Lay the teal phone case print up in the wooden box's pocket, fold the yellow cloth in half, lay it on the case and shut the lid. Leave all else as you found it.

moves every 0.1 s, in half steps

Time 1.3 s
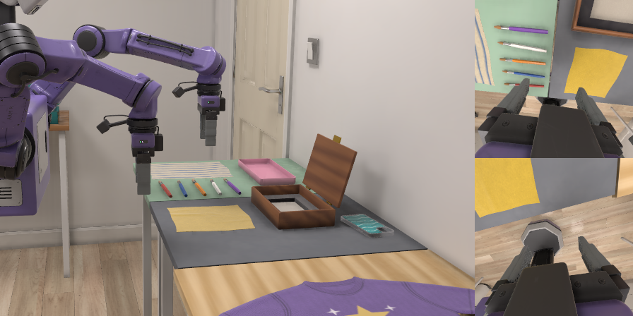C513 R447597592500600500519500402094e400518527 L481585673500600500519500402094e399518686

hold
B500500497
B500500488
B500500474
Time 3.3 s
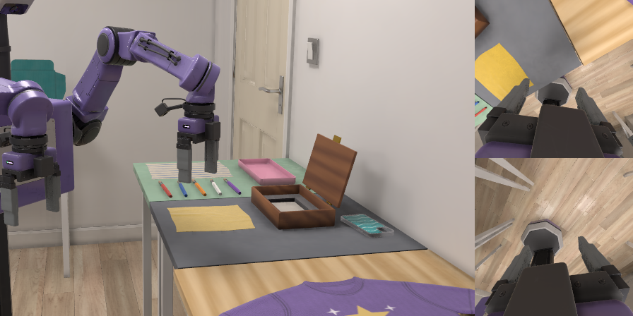C513 R401597534500600500451500413094e324519515 L480585573500600500451500413094e426518637

R504500502 L503500505 B504500496
B514500501
B528500502
B542500501
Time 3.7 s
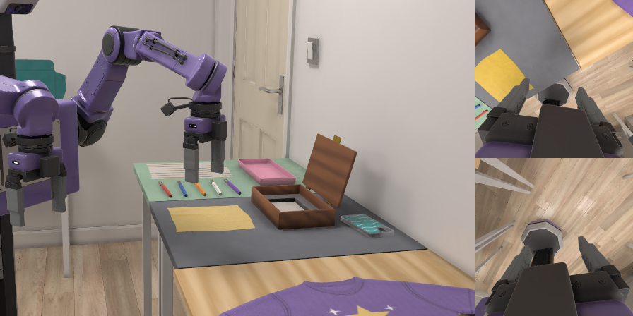C513 R407597531501600500451500413094e328518513 L486584571501600500450500413094e431518634

B553500501
B561500501
B566500501
B568500501
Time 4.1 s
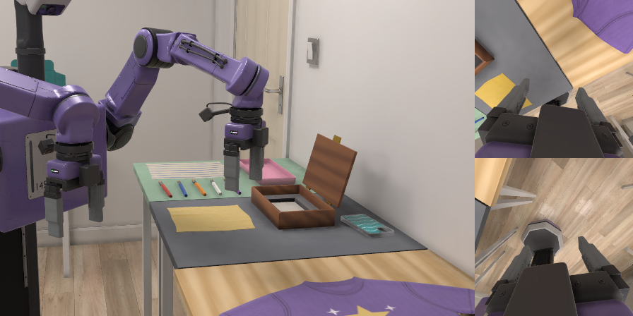C513 R430597519500600500451500413094e348518501 L508585558500600500451500413094e451518623

L500500500 B567500501
B563500501
B557500501
R497498502 B547500501
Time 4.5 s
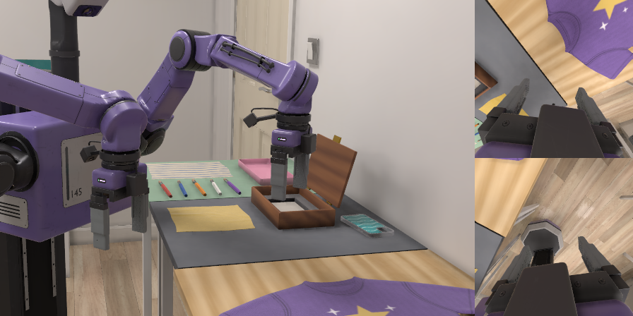C513 R452597506500600500451500413094e371518489 L530585546500600500451500413094e473518611

B534500501
B520500501
B508500502
B501500506
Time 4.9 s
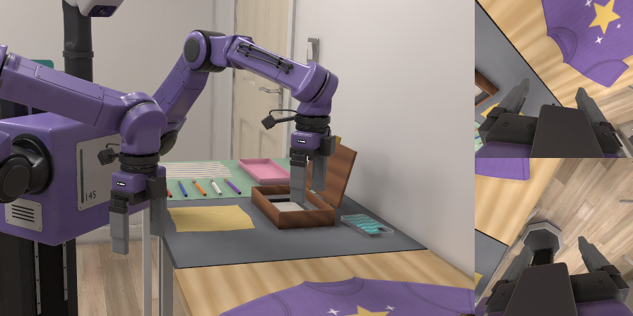C513 R458597503500600500451500413094e380518484 L536585543500600500451500413094e482518606

B499500514
B500500524
L504502502 B500500534
B500500543
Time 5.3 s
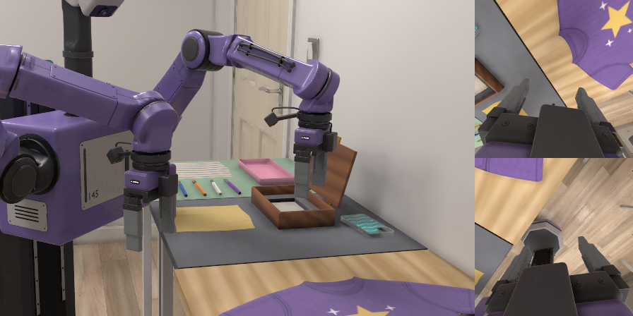C513 R464597507500600500458500409094e386518483 L539585553500600500458500409094e481518611

R501498502 B500500551
B500500559
L499500503 B500500565
R501500502 B500500571
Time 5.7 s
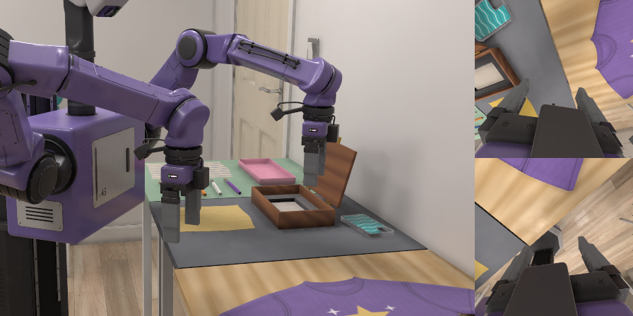C513 R478597519500600500474500404094e404518482 L544585577500600500473500404094e477518623

R501500502 B500500576
B500500582
B500500585
R501500502 L499500503 B500500587
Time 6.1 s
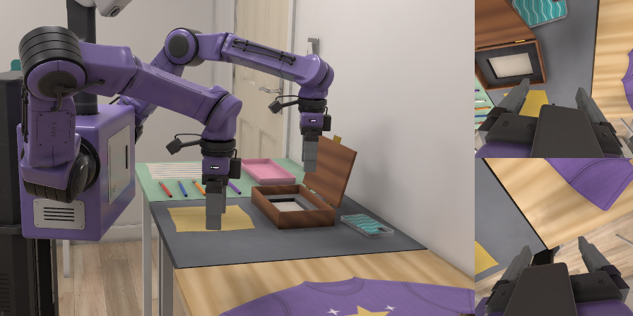C513 R493597539500600500496500400094e429518485 L544585610500600500496500400094e468518639

B500500588
B500500589
B500500589
B500500587
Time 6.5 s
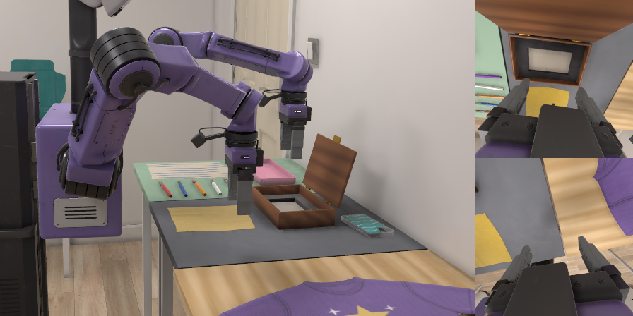C513 R503597563500600500521500402094e454518495 L535585645500600500521500402094e455518655

B500500585
B500500581
B500500576
B500500570
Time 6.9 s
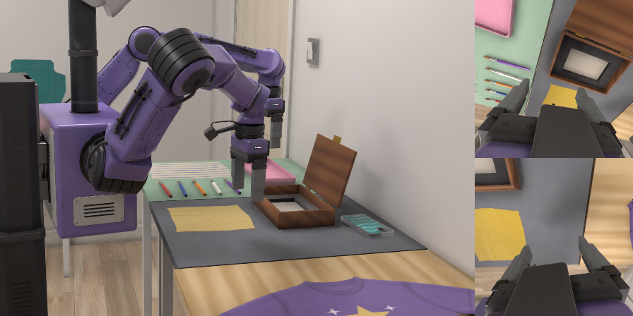C513 R507597586500600500542500409094e475518510 L520585673500600500542500409094e439518665

L502498499 B500500564
R499500498 B500500558
B500500550
L501500497 B500500542
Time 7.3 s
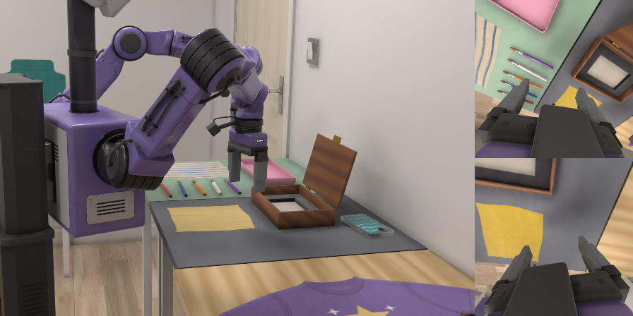C513 R507597603500600500556500417094e488518523 L507585691500600500556500417094e427518670

B500500532
B500500523
R501500497 L501500497 B500500514
L502500496
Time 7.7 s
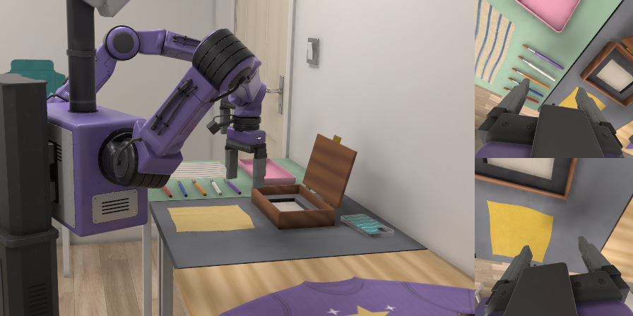C513 R506597609500600500561500420094e493518530 L501585697500600500561500420094e421518672

hold
hold
hold
hold
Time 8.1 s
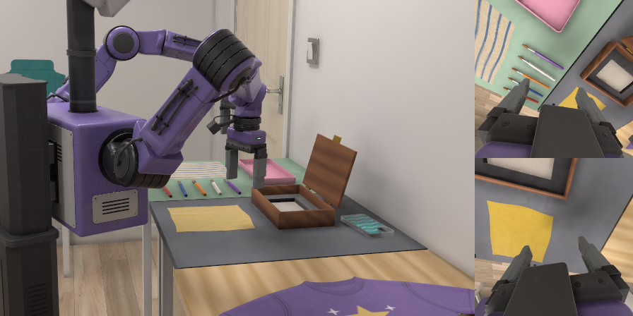C513 R506597609500600500561500420094e493518530 L501585696500600500561500420094e421518672

R517504496e516516495
R538510492500498500500e534534487
R571522487500488500500e564570474
R600534482503474501497e579596467
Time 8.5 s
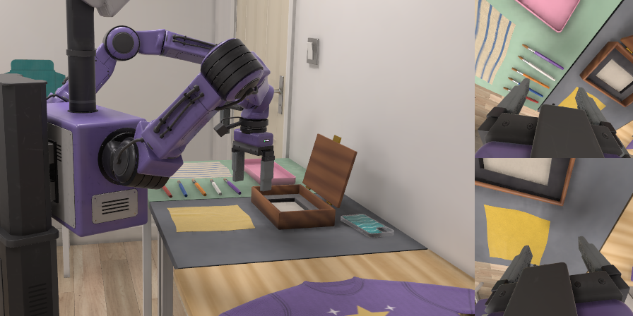C513 R512599608500600500563500422094e497522528 L501585696500600500560500420094e421518672

R620544476503454501500e578610465
R634550471506436501500
R639552471506422498500
R642552471508414497497
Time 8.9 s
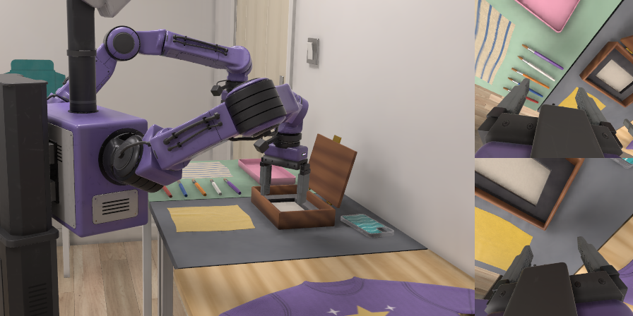C513 R532606604498600503585503447088e508538523 L501585696500600500560500420094e421518672

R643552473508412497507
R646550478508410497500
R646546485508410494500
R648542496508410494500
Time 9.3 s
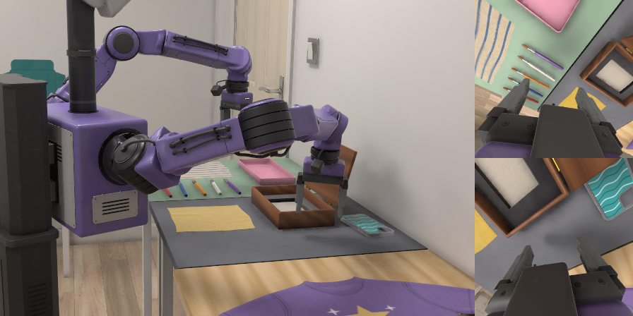C513 R554613600497600506600504491088e513547524 L501585696500600500560500420094e421518672

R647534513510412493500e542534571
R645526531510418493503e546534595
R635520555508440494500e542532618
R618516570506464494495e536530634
